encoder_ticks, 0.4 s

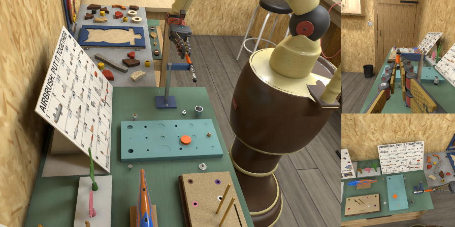R joints 39 37 33 91 50 102 9, 439 -64 170, -4 100 -1, 99 4 10, 8. Torso joints 256. Base. Camera 634 854 713, -13 -72 -68, -99 9 10
2491,2475,2420,3078,2617,3211,2148,8,256,0,0,2048

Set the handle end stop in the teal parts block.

2485,2476,2419,3074,2623,3214,2135,5,256,0,0,2048
